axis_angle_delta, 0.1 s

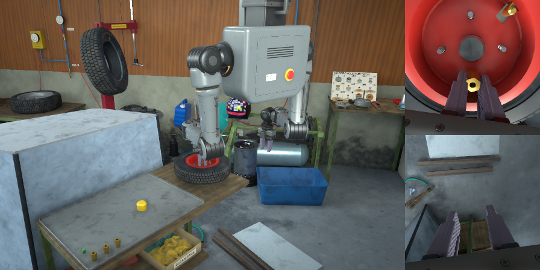R 299 -341 112, 1 0 -100, -98 -18 -1, 40. L 316 81 119, 0 0 -100, -67 -74 0, 19. Base. Camera -940 876 837, 79 -50 -35, -54 -84 -1

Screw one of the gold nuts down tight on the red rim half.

right position: 0.0 0.1 0.0
left position: 0.0 0.0 0.1; rotation: -0.14 0.20 0.97 0.1; gripper: 3.4
base: 0.0 0.0 0.0
